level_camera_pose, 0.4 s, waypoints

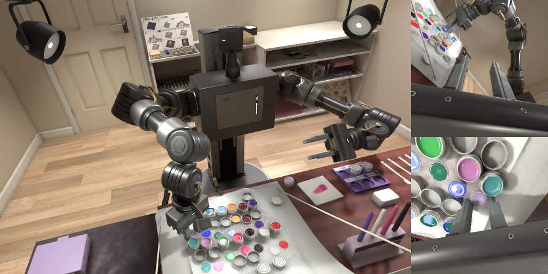R -88 609 419, 0 100 0, -68 0 -74, 26. L 273 471 585, -97 0 -23, -16 -70 69, 37. Base. Camera 623, -5 57 82, 100 8 0
R478652355500600500432500426026 L568618396403500477484430569037 B500500500

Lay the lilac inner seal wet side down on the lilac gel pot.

R477651355500600500432500426023
